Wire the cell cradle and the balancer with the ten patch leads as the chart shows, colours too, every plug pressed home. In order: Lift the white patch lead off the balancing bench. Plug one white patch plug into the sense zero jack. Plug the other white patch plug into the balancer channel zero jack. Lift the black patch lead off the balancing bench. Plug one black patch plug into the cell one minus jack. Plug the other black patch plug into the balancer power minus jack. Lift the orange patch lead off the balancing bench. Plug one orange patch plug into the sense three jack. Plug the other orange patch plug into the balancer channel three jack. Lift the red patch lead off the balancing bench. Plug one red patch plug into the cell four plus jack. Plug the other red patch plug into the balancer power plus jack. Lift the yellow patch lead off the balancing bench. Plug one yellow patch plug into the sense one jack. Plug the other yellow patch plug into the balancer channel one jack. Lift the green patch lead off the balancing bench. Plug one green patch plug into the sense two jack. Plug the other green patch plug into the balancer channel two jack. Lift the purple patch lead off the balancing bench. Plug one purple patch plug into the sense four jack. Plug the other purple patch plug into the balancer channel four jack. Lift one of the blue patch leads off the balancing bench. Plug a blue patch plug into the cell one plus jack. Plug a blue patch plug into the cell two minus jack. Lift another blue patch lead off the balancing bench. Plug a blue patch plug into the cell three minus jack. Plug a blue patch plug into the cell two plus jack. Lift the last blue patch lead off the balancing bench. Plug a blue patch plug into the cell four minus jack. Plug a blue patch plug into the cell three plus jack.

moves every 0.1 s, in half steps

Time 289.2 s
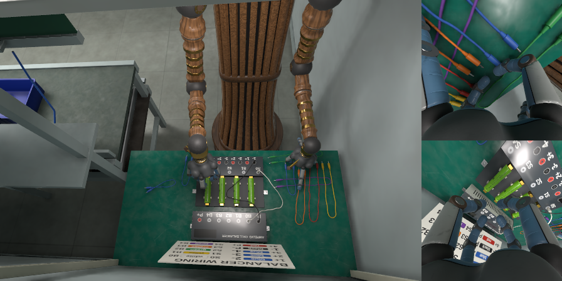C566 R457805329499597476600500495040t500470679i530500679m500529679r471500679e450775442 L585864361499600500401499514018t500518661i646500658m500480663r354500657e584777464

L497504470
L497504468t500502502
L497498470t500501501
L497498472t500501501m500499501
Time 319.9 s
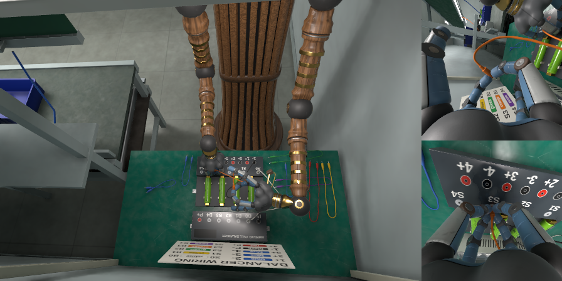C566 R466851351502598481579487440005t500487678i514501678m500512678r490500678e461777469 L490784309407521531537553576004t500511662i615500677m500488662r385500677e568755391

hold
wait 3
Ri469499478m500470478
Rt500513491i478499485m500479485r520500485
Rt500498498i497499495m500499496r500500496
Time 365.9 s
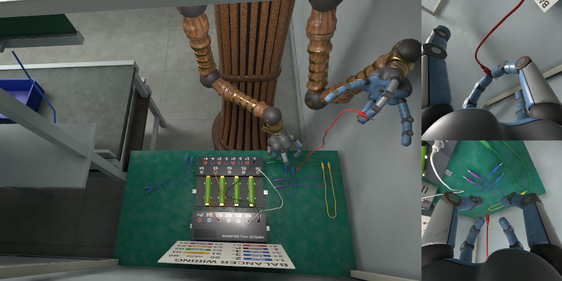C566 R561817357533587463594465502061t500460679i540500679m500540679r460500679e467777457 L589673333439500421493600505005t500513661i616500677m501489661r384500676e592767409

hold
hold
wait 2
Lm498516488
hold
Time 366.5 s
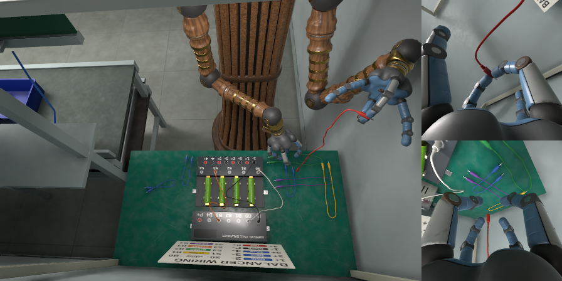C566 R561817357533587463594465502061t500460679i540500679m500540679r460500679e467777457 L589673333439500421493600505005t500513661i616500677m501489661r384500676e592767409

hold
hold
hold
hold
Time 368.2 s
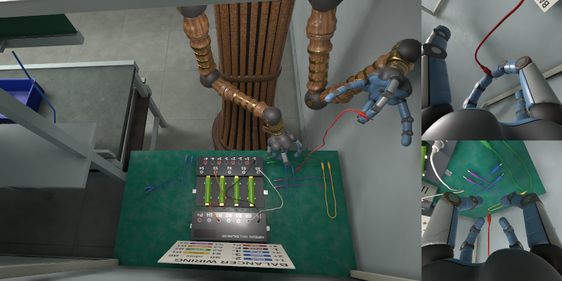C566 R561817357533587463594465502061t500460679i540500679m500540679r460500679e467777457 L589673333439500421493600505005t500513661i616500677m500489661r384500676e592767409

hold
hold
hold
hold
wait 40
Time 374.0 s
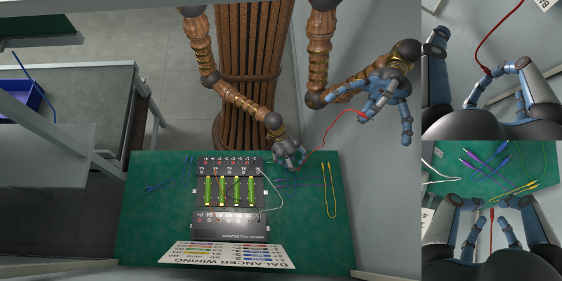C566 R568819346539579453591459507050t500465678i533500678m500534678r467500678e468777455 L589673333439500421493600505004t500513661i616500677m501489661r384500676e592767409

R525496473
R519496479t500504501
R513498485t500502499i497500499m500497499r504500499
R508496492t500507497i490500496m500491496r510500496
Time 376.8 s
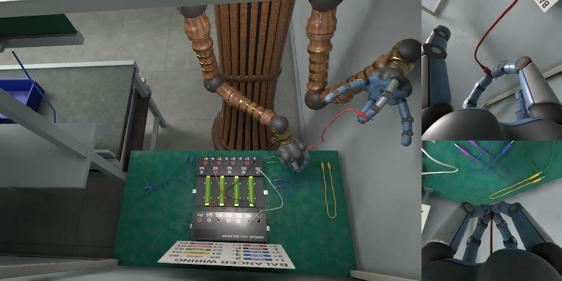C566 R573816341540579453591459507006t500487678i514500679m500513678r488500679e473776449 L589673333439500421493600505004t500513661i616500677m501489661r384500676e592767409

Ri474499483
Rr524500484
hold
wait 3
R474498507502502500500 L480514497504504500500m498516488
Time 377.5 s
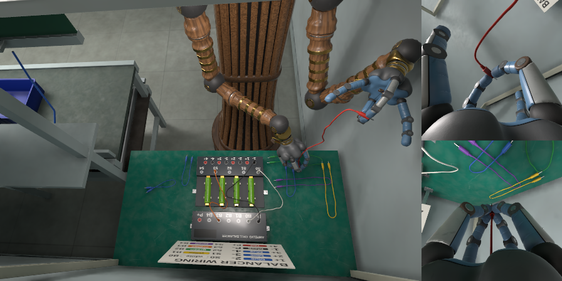C566 R572816341539579453591459507006t500487678i514500679m500513678r488500678e473776448 L589674332439500421493600506004t500513661i616500677m501489661r384500676e592767409

R449496512504506502500 L461534490508508500500
R427498515508510502500 L443552485510512502500
R411498518510512504500 L429564481512514501500
R401498522510514504500 L425570479514514501500
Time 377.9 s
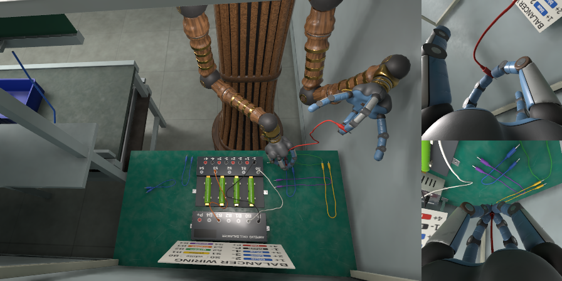C566 R554815345534582455592460497006t500487678i514500679m500513678r488500678e467777456 L575687328431506428493599515004t500512661i616500677m500488661r384500676e588770418

R399498521510516504500 L427572479516514501500
R401498521512514505500 L425574481516516501500
R399498519512514505500 L425574481516518501500
R399500521512514503500 L425574483516518501500
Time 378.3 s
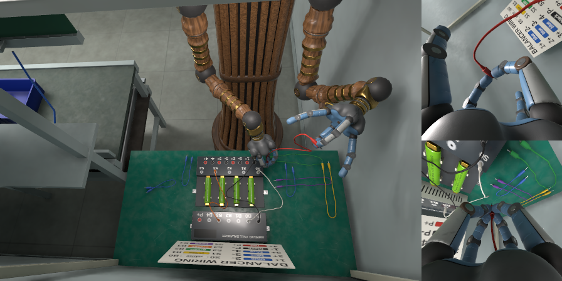C566 R532815349527587459591463483006t500487678i514500679m501513678r488500678e461777465 L559704324422513438494596528004t500512661i616500677m500488661r384500676e584773427

R397500521512514505500 L425572483516516501500
R397498521512516505500e479498523 L425572485516516499500
R399498521512516503500 L423572487516518499500
R401500520512514503500 L423572487518518501500
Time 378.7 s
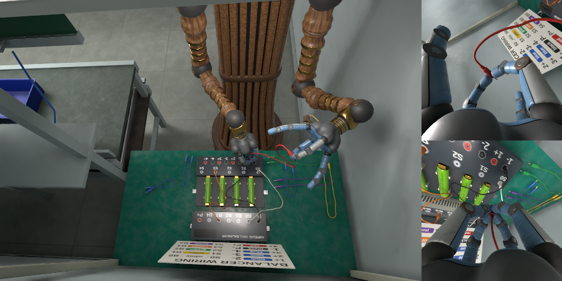C566 R509815354521591464590468470006t500487678i514500679m501513678r488500678e456777472 L541721320415520452498592540004t500512661i616500677m500488661r384500676e582774431

R399500519512514505500m499479487 L425574487518518501500
R399498519512514505500 L425574487518518501500
R399498521512514505500 L425574489518520501500
R399500521512514505500 L426574491520520499500
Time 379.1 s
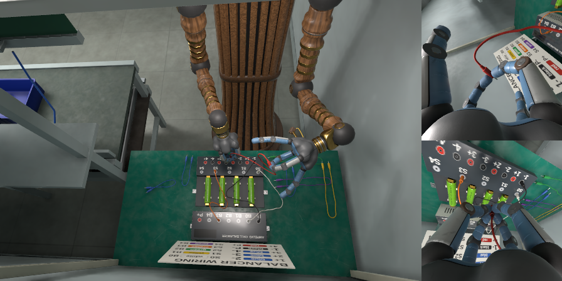C566 R486815359515594471587474458006t500487678i514500679m500513678r488500678e454776477 L524738318408524469504585553004t500512661i616500677m500488661r384500676e579774430

R399498521512516505500 L426572491520520499500
R399498521512516505500i475500483m500477485r525500483 L428574491520520501500
R401502520512514505500 L426574493520522501500
R405512518512514503500 L426574491522522501500
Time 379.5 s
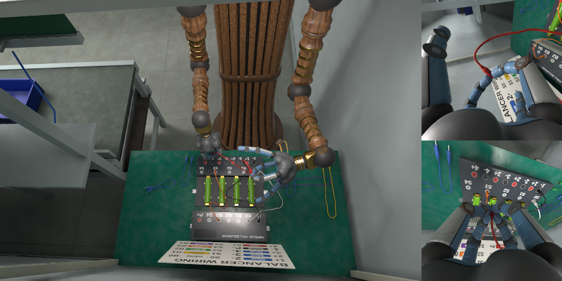C566 R464816363509597478582480446006t500487678i514500679m501513678r488500678e454776479 L507756316404526489513576564004t500512661i616500677m500488661r384500676e576772424

R413524516510512504500 L426574491522522501500
R437546513508508504500 L426574491522524501500e467476441
R462564510504506504500 L430574491524526499500
R482568507 L434568491524524499500
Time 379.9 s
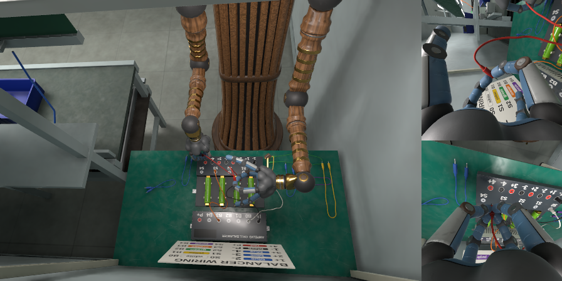C566 R451827366506598482579484441006t500487678i514500679m501513678r488500678e454776481 L490773315404524513526563573004t500512661i616500677m500488661r384500676e569767411

R496568504 L442560491522522499500e481460425
R504562502 L452550492518518499500e489458428
R504554502 L466540494514514499500
R502534502 L482522497508510498500
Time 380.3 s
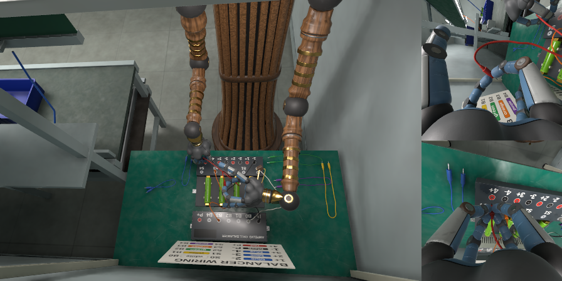C566 R451841366506598483579485440006t500487678i514500679m501513678r488500678e454775482 L480783313407520530536554576004t500512661i616500677m500488661r384500676e565758396

R502512504500500500500 L494506500
R502498504
Lm500516487
hold
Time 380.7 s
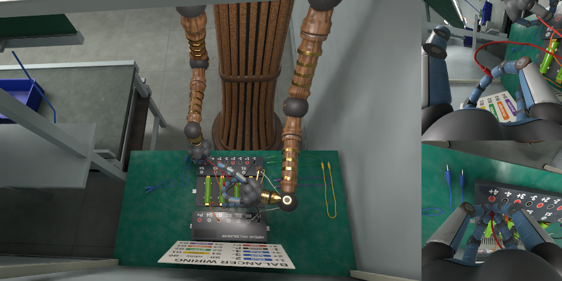C566 R451841366506598483579485441006t500487678i514500679m501513678r488500678e454775483 L479784313407522530537553576004t500512661i616500677m500488661r384500676e564757394

hold
L504498500
R502498500
L504496502
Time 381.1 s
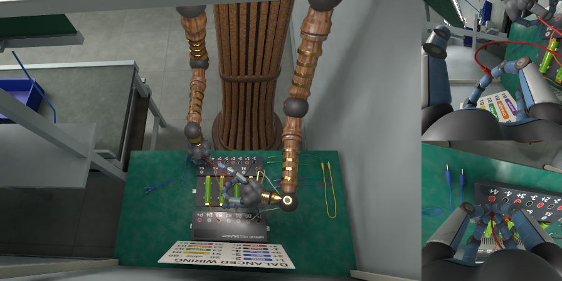C566 R451841366506598483579485440006t500487678i514500679m501513678r488500678e454775482 L480784313407522530537553576004t500512661i616500677m500488661r384500676e564757394

hold
hold
hold
hold
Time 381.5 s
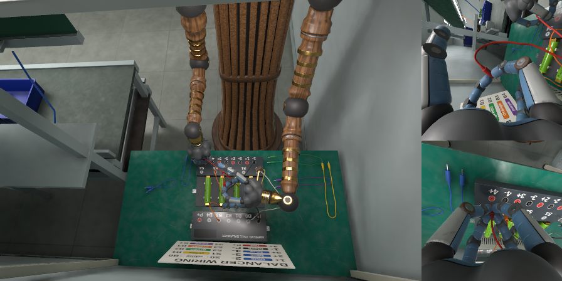C566 R451841366506598483579485441006t500487678i514500679m501513678r488500678e454775482 L480783313407522530537553576004t500512661i616500677m500488661r384500676e565757394

hold
R504508502500500502500
R504518504
R504520504502500504500
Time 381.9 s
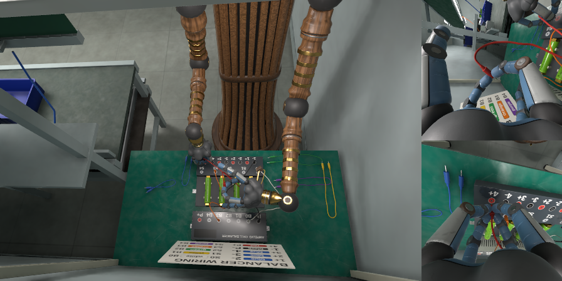C566 R451844366505598483579486440006t500487678i514500679m501513678r488500678e454775482 L480783313407522530537553576004t500512661i616500677m500488661r384500676e565757394

R504516504
R504510502
R502508502
R502506502
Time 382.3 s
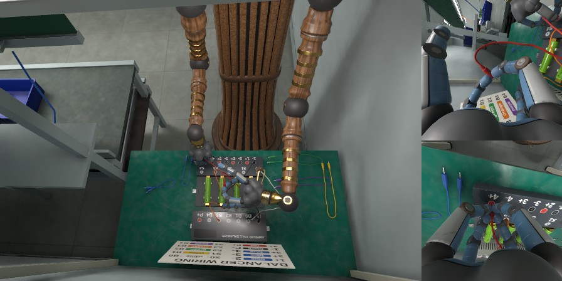C566 R452847366504599484579487440006t500487678i514500679m501513678r488500678e454775482 L480783313407522530537553576004t500512661i616500677m500488661r384500676e565757394

R502506502
hold
hold
R500506502t500518488i471500480m499474482r528500480
R500512502t500520486i468500477m499471479r531500477
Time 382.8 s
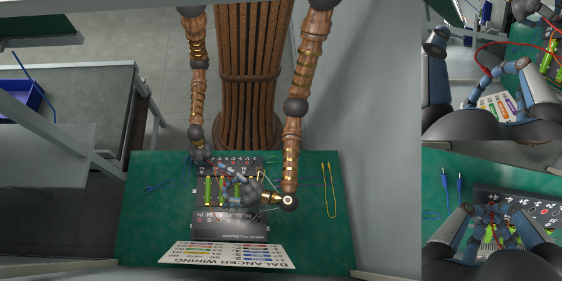C566 R452848366504599484579487440006t500487678i514500679m500513678r489500678e454775482 L480783313407522530537553576004t500512661i616500677m500488661r384500676e565757394

R502514502500500498500i467500477m500470479r532500477
R502512502t500521487
R502516502500500498500
R502518502
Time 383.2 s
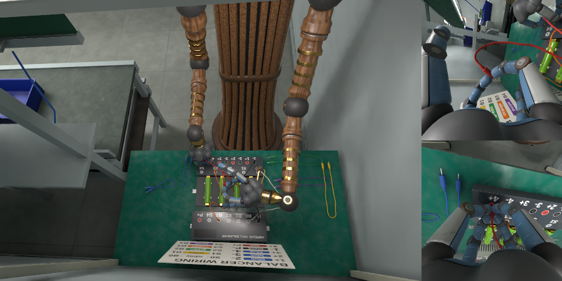C566 R452849366505599484579486440005t500488678i513500678m501513677r489500678e454775482 L480783313407522530537553576004t500512661i616500677m500488661r384500676e565757394

R502516502
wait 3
Rt500520486
Rt500515490i475500483m499477484r524500483
Rt500500496i493500493m499495494r505500493
Rt500488501i510500500m499511501r488500500
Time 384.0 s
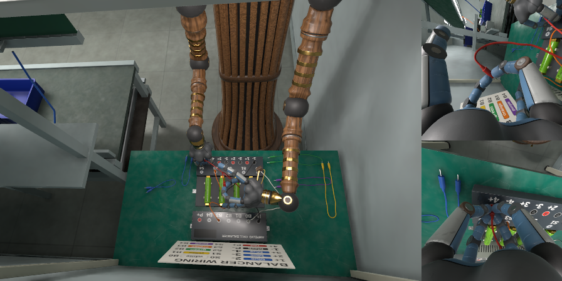C566 R452850366505599484579486440007t500487677i514500678m500513677r488500677e454775482 L480783313407522530537553576004t500512661i616500677m500488661r384500676e565757394

Rt500486502i514500501m500514502r485500501
Rt500486503i515500502m500516503r483500503
Rt500491502i508500502m500508502r491500502
Rt500493502m500502501r498500501
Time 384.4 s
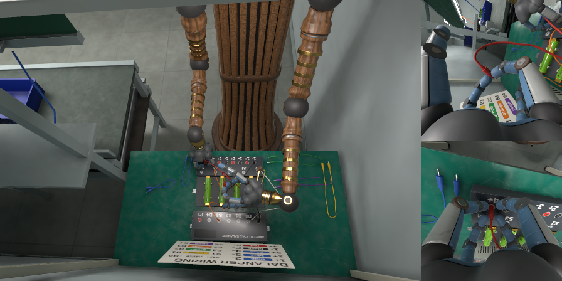C566 R452851366505599484579486440033t500475677i527500678m500528679r472500679e454775482 L480783313407522530537553576004t500512661i616500677m500488661r384500676e565757394

Ri502500501m500501500r499500500
R500500502t500501501i497500499m500495498r505500498
R500494502t500504499i493500497m500492496r508500496
R500490502t500503499i494500497m500494497r506500497
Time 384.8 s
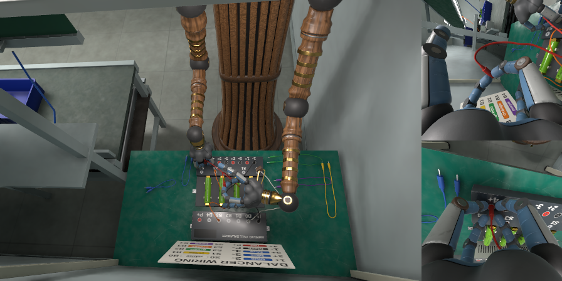C566 R452850366505599484579486440026t500477677i523500677m500523676r477500676e454775482 L480783313407522530537553576004t500512661i616500677m500488661r384500676e565757394

R500488502t500499500i501500500m500501500r499500500
R502478502t500495502i506500503m500506503r494500503
R502466504t500494502i507500503m500507503r493500503
R500456508t500493501i508500501m500508502r493500502
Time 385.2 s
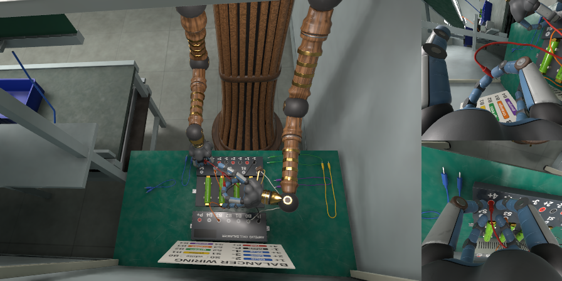C566 R452844366505598484579486440036t500472679i527500679m500527679r473500678e454775482 L480783313407522530537553576004t500512661i616500677m500488661r384500676e565757394

R499446516t500498500i503500500m500503500r497500500
R496438538t500494500i506500500m500506500r494500500
R493434558t500502500i499500500m500498500r501500500
R494434550496494500500i497500499m500497499r502500499
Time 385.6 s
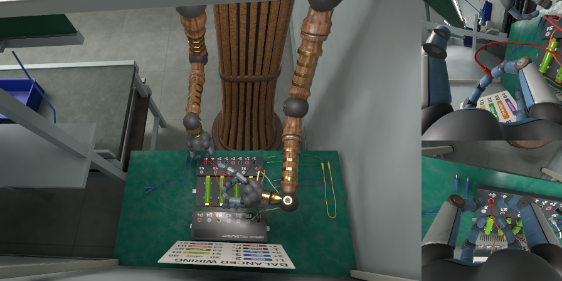C566 R450830375505598483579486441042t500469679i531500679m500531679r469500679e453774490 L480783313407522530537553576004t500512661i616500677m500488661r384500676e565757394

R497436530490484502500t500510496i487500495m500487495r513500495
R502448498484476505500t500502500i498500500m500498500r502500500
R505460470480472505500t500504498i495500498m500495498r505500498 L502500500
R506464456480472505500t500496502i505500503m500505503r495500503
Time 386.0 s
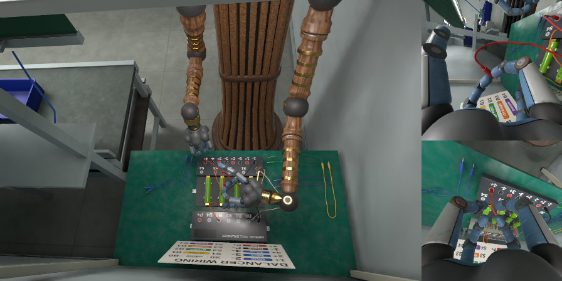C566 R451819372506596471589482459030t500475677i524500677m500524677r475500676e450772495 L480783313407522530537553576004t500512661i616500677m500488661r384500676e565757394

R508464454480472505500t500501500i498500500m500498500r502500500
R506464456478472505500t500509496i487500494m500487494r513500494 L492512504
R506464458478472505500t500499501i501500501m500501501r499500501 L482532507500500502500
R506466458478472505500t500504498i494500497m500494497r506500497 L470550507
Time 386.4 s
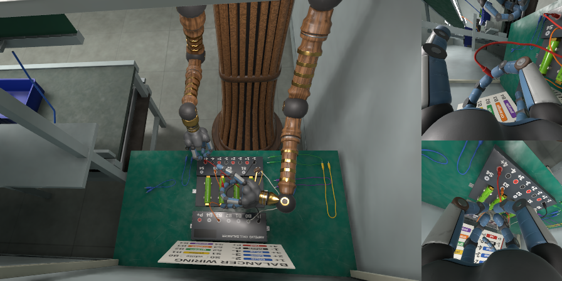C566 R452811361510590459597481483024t500477677i520500676m500520676r479500676e449772492 L477789313407521530537553576004t500512661i616500677m500488661r384500676e564756393

R504466458476472505500t500495503i509500504m500509504r492500504 L462564508
R506464456476472503500t500497502i506500503 L464560508500500500500
R506464456478472503500 L474546505
R506464456478472505500r497500502 L486526505
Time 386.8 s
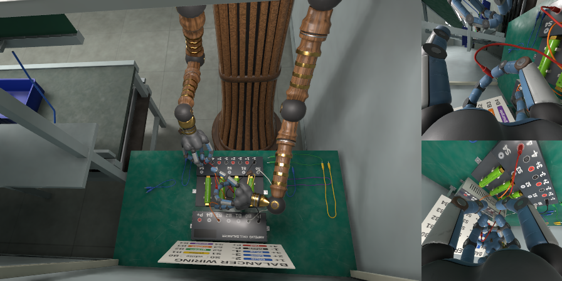C566 R453804350518583447598484508033t500474679i526500679m500526678r474500678e448773488 L469801314407520531537553576004t500512661i616500677m500488661r384500676e560751388

R508464458478472505500
R508464458478472505500 L502498504
R506466456478472505500
R506466456478472505500
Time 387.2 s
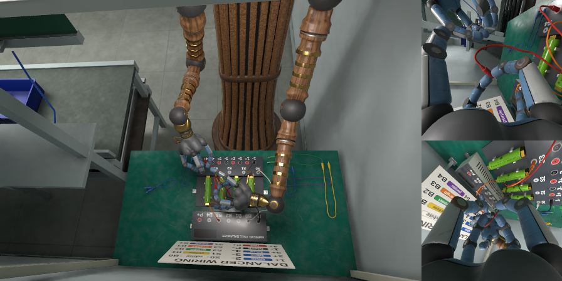C566 R454796340527575439594491532034t500473679i527500679m500527678r473500679e449775482 L469801314407520531537553576004t500512661i616500677m500488661r384500676e560751388

R506464456478472505500
R516464453478474505500
R530464455482478503500
R543472468488486503500
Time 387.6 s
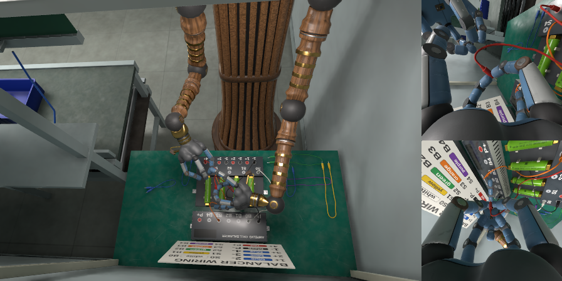C566 R459788329537567436587500549034t500473679i527500679m500527678r473500679e451776472 L469801314407521531537553576004t500512661i616500677m500488661r384500676e560751388

R549482482
R534488492
R512494499
hold
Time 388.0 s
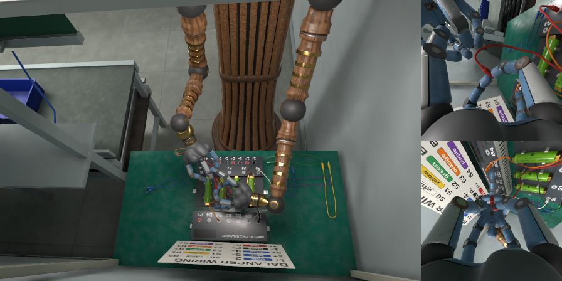C566 R465786327537566435587501550034t500473679i527500679m500527678r473500679e452777469 L469801314407520531537553576004t500512661i616500677m500488661r384500676e560752388

R502500502
hold
hold
hold
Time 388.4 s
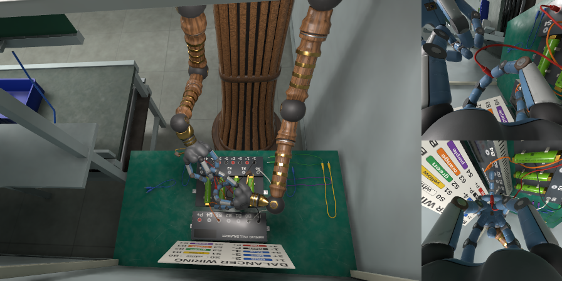C566 R465787327537566435587501550034t500473679i527500679m500527678r473500679e452777469 L469801314407520531537553576004t500512661i616500677m500488661r384500676e560751388

R504498504
hold
hold
hold
R510510492500502504500
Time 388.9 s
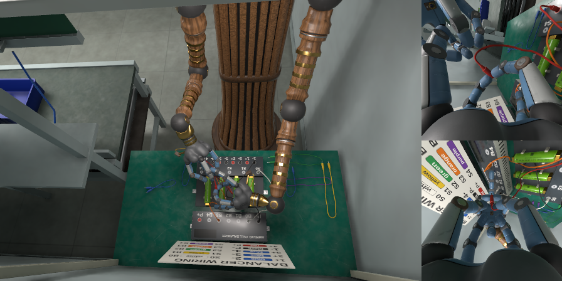C566 R465786327537566435587501550034t500473679i527500679m500527678r473500679e452777470 L469801314407520531537553576004t500512661i616500677m500488661r384500676e560751388

R519522479502506508500
R523526473503506512500
R521528475503506512500
R519522479500506508500
